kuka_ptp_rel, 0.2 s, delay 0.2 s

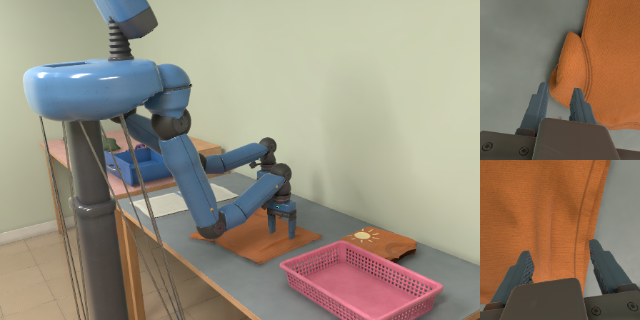R joints -5 11 103 2 -115 -13, 490 -175 54, -1 3 -100, 31 -95 -3, 75. L joints -10 40 62 0 -102 -76, 649 113 76, 0 0 -100, -100 -6 0, 31. Torso joints 664. Base. Camera -479 -1469 759, 51 82 -25, 84 -54 -6

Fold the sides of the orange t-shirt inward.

R: PTP_REL {A1 -0.08, A2 2.18, A3 -2.64, A4 -0.73, A5 0.72, A6 -6.95}
R: GRIP(65.7)
L: PTP_REL {A1 0.06, A2 0.01, A3 -0.41, A4 0.00, A5 0.40, A6 -0.06}
